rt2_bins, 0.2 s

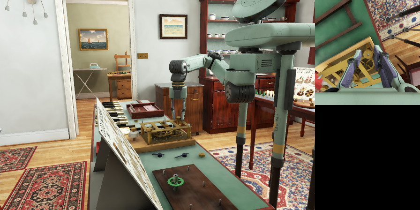R 488 -128 109, 0 0 -100, -90 43 0, 33. Base. Camera 865 943 415, -24 -95 -22, -97 25 -2

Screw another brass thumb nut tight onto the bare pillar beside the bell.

0 128 128 136 128 128 128 185 128 128 128
